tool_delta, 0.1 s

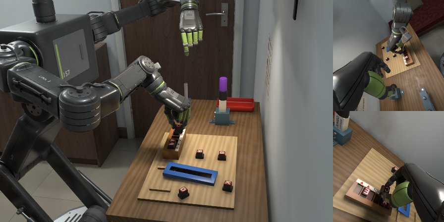R 12 529 958, 1 100 -2, 97 -1 -24, 5, tips 15 31 124, 16 58 125, 6 44 64, -10 41 57, -22 41 52. L 53 342 1163, 0 100 1, 3 -1 100, 20, tips 15 -22 124, 15 -71 125, 7 -43 74, -10 -40 66, -21 -39 60. Base. Camera 625, -2 44 90, 100 5 0

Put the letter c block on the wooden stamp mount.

R495485506501500501495t504527490i505475488m500501499r499500500l500500500 L499500500i500500500m500500500r500500499l499500499 B500500500
